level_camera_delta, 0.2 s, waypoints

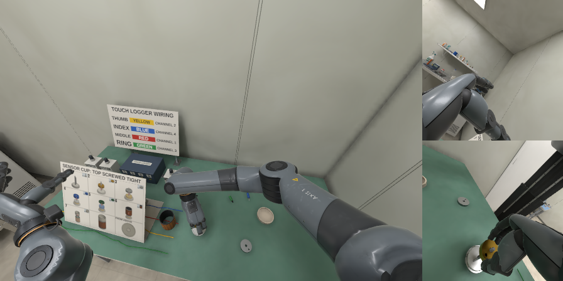R -52 695 273, 1 100 -1, 39 -1 -92, 40, tips 16 12 124, 25 68 125, 6 69 124, -13 42 57. L -433 308 239, -25 3 97, 90 38 22, 96, tips 17 13 122, 29 -106 123, 6 -107 125, -18 -107 121. Base. Camera 777, 0 65 76, 100 0 0

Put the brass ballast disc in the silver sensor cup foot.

R500504500500500500485t504523497i499489498m500493498r500501500 L500500500 B500500500
